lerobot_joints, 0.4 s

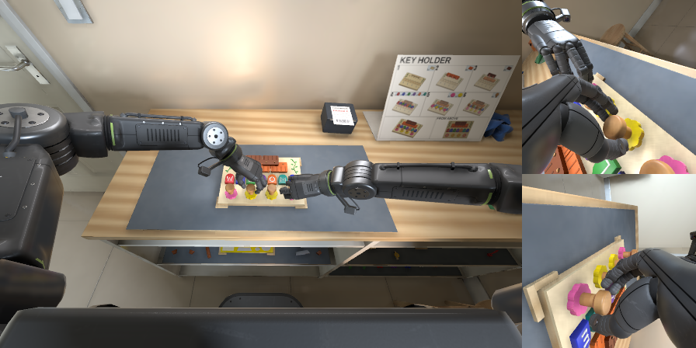R joints 83 58 -114 122 64 -16 -47, 438 -98 65, 59 18 -79, -29 96 0, 33, tips 12 17 104, 20 62 105, 5 62 105, -9 34 55, -19 34 49. L joints 89 33 -112 98 120 -43 -61, 443 32 66, 0 0 -100, 28 96 0, 30, tips 13 -18 104, 20 -61 105, 5 -61 105, -8 -34 55, -18 -33 50. Torso joints 733. Base. Head 0 54. Camera 127 -1 573, 59 0 -81, 0 -100 0
{"right_j1.pos": 82.7, "right_j2.pos": 58.0, "right_j3.pos": -114.4, "right_j4.pos": 122.4, "right_j5.pos": 64.2, "right_j6.pos": -15.8, "right_j7.pos": -46.5, "right_grip.pos": 41, "right_thumb_x.pos": 12.2, "right_thumb_y.pos": 16.5, "right_thumb_z.pos": 103.9, "right_index_x.pos": 19.7, "right_index_y.pos": 62.1, "right_index_z.pos": 105.0, "right_middle_x.pos": 5.4, "right_middle_y.pos": 61.9, "right_middle_z.pos": 104.8, "right_ring_x.pos": -8.6, "right_ring_y.pos": 33.6, "right_ring_z.pos": 55.3, "right_little_x.pos": -18.6, "right_little_y.pos": 33.7, "right_little_z.pos": 49.1, "left_j1.pos": 89.0, "left_j2.pos": 32.9, "left_j3.pos": -112.1, "left_j4.pos": 97.6, "left_j5.pos": 120.5, "left_j6.pos": -43.3, "left_j7.pos": -61.1, "left_grip.pos": 38, "left_thumb_x.pos": 12.7, "left_thumb_y.pos": -17.9, "left_thumb_z.pos": 104.3, "left_index_x.pos": 20.3, "left_index_y.pos": -60.8, "left_index_z.pos": 105.3, "left_middle_x.pos": 5.3, "left_middle_y.pos": -60.9, "left_middle_z.pos": 105.5, "left_ring_x.pos": -8.3, "left_ring_y.pos": -34.3, "left_ring_z.pos": 55.1, "left_little_x.pos": -18.0, "left_little_y.pos": -32.7, "left_little_z.pos": 49.6, "t1.pos": 732.7, "forward.pos": 0.0, "left.pos": 0.0, "turn_left.pos": 0.0, "pan.pos": 0.1, "tilt.pos": 53.9}

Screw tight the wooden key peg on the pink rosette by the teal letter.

{"right_j1.pos": 80.9, "right_j2.pos": 58.2, "right_j3.pos": -112.2, "right_j4.pos": 122.7, "right_j5.pos": 60.8, "right_j6.pos": -17.5, "right_j7.pos": -43.2, "right_grip.pos": 9, "right_thumb_x.pos": 12.2, "right_thumb_y.pos": 28.0, "right_thumb_z.pos": 104.0, "right_index_x.pos": 19.7, "right_index_y.pos": 51.1, "right_index_z.pos": 105.0, "right_middle_x.pos": 5.4, "right_middle_y.pos": 50.9, "right_middle_z.pos": 104.8, "right_ring_x.pos": -8.6, "right_ring_y.pos": 33.6, "right_ring_z.pos": 54.8, "right_little_x.pos": -17.6, "right_little_y.pos": 32.7, "right_little_z.pos": 50.1, "left_j1.pos": 89.0, "left_j2.pos": 32.9, "left_j3.pos": -112.1, "left_j4.pos": 97.5, "left_j5.pos": 120.5, "left_j6.pos": -43.3, "left_j7.pos": -61.2, "left_grip.pos": 9, "left_thumb_x.pos": 12.7, "left_thumb_y.pos": -26.0, "left_thumb_z.pos": 104.3, "left_index_x.pos": 20.4, "left_index_y.pos": -54.0, "left_index_z.pos": 105.4, "left_middle_x.pos": 5.2, "left_middle_y.pos": -53.2, "left_middle_z.pos": 105.6, "left_ring_x.pos": -8.3, "left_ring_y.pos": -34.3, "left_ring_z.pos": 55.2, "left_little_x.pos": -17.4, "left_little_y.pos": -32.2, "left_little_z.pos": 49.7, "t1.pos": 732.6, "forward.pos": 0.0, "left.pos": 0.0, "turn_left.pos": 0.0, "pan.pos": 0.1, "tilt.pos": 53.9}
